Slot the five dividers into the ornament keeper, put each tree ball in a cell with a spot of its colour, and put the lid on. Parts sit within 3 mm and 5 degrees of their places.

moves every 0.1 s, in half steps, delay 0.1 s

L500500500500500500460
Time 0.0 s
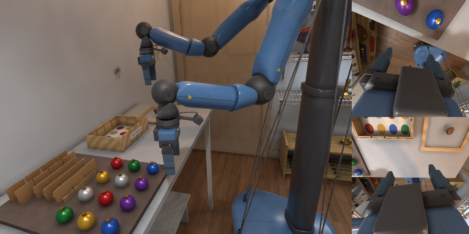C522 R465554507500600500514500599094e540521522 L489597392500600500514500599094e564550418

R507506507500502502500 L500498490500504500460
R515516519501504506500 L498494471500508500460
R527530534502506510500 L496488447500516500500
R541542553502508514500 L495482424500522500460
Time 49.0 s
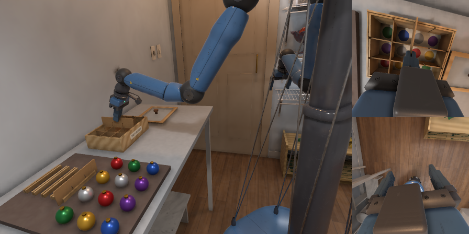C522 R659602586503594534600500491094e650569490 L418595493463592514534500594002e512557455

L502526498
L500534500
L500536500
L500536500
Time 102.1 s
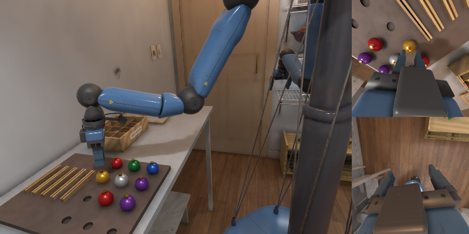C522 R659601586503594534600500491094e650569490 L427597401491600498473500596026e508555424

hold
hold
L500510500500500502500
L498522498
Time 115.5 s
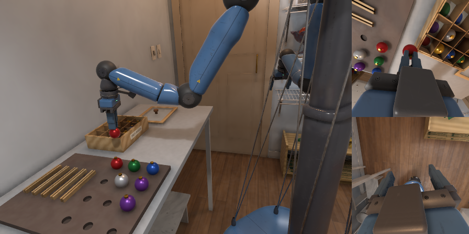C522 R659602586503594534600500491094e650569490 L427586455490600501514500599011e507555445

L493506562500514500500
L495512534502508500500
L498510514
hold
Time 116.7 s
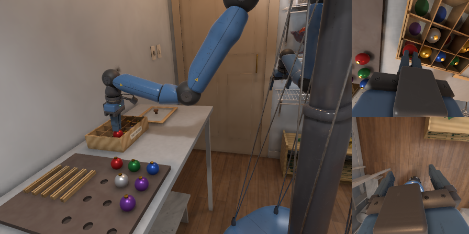C522 R659602586503594534600500491094e650569490 L425598466489599503523500597011e508556447

L500530500
L500516500500500500507
L500506500
L500500500
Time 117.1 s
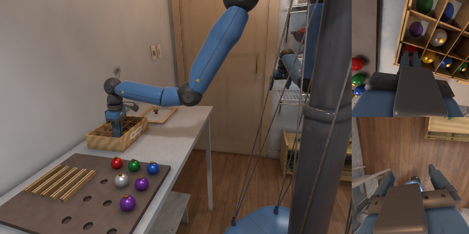C522 R659602587503594534600500491094e650569490 L425605466489599503523500597013e509556447

hold
hold
hold
L500484500
L500466498
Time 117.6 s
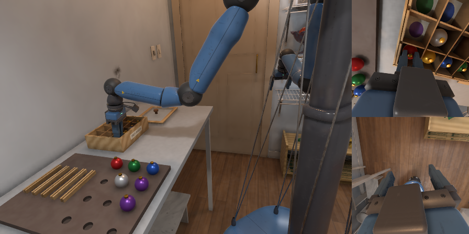C522 R659601586503594534600500491094e650569490 L425605466489599503523500597018e509556447

L502450486500496502500
L507442469500492502508
L513462441500486502500
L517488418500482502500
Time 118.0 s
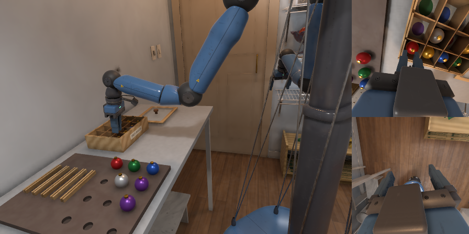C522 R659602587503594534600500491094e650569490 L426594461487599502519500598019e510557445

L518502406501480504500
L516504405501478504500
L516506405499478504500
L518504408497480504500
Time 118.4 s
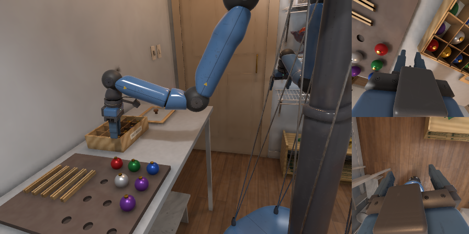C522 R659601586503594534600500491094e650569490 L430594441484599501503499600026e516561437

L517502416497480504500
L515504425499482504500
L510510447500488502500
L507516471500494500500
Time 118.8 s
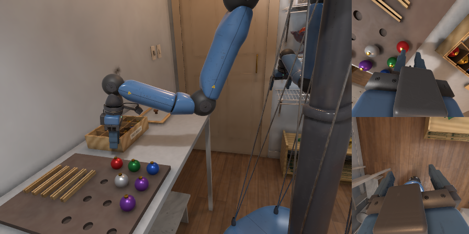C522 R659602586503594534600500491094e650569490 L434595425482598498490500599026e520562434

L502512488
hold
hold
hold
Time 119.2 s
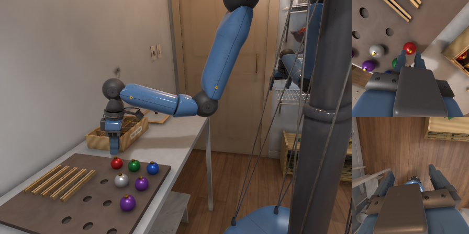C522 R659601586503594534600500491094e650569490 L435597421482598498487500599026e521563433

L498508500
L496520499498498502500
L496528499
L498530498500500502500
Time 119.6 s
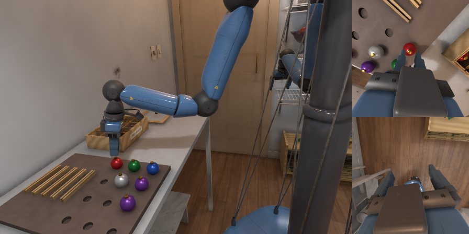C522 R659601586503594534600500491094e650569490 L434599421481598497487500599026e521563433

L500524498
L500514500
L500506500
hold
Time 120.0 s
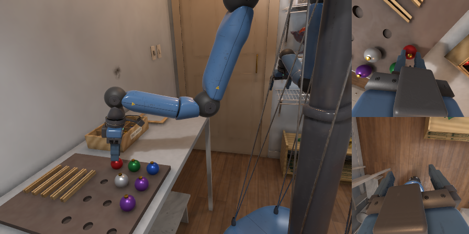C522 R659602586503594534600500491094e650569490 L434604420481598497487500599026e523563433

hold
L500500500500500500483
hold
hold
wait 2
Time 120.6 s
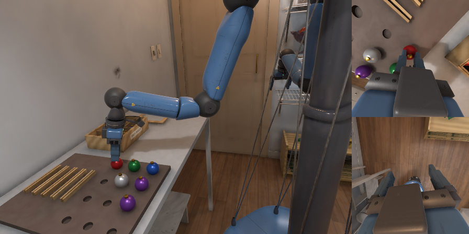C522 R659601586503594534600500491094e650569490 L434605420480598497487501599011e523563433

hold
hold
L500500500500500500497
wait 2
L500484500
L500462502
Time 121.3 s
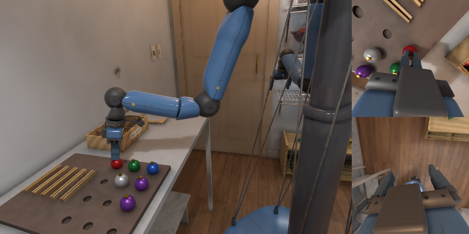C522 R659602586503594534600500491094e650569490 L434604420481598497487501599011e523563433

L499436506
L498422514500504500500
L494432542500510500500
L491452573500516498500
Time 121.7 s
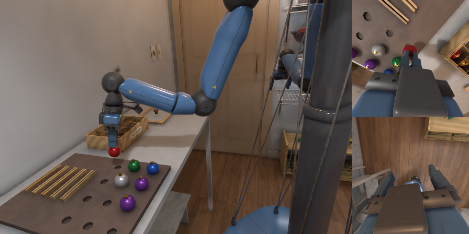C522 R659601586503594534600500491094e650569490 L433590423480598497489501599011e520562433

L488476593500518498500
L485494601500520500500
L487500601500522500500
L487498601502522500500
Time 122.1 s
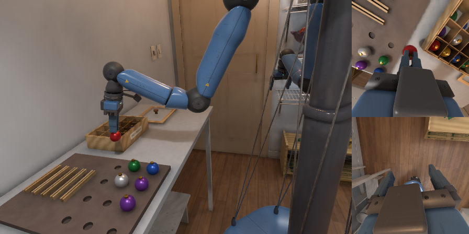C522 R659602587503594534600500491094e650569490 L430586446480598500505501600011e514560440

L487500601502522500500
L487500601500522500500
L485498601500520500500
L485500601502520500500
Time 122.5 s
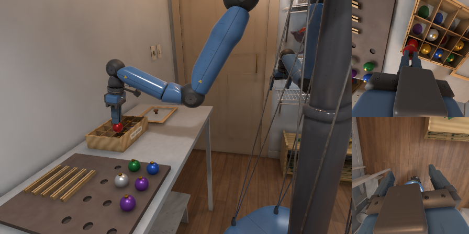C522 R659601586503594534600500491094e650569490 L426586469481598503522501598011e510557449

L487500601502522500500
L487498599500522500500
L487498595500520500500
L489500585502518500500
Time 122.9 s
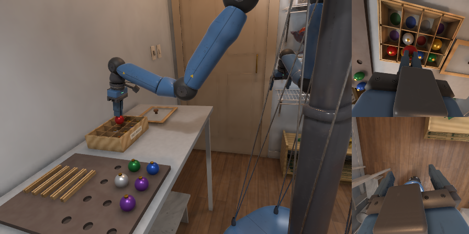C522 R659602586503594534600500491094e650569490 L423586489482598506535501594011e506553456

L491506559502514500500
L495512532
L500508514500502500500
hold
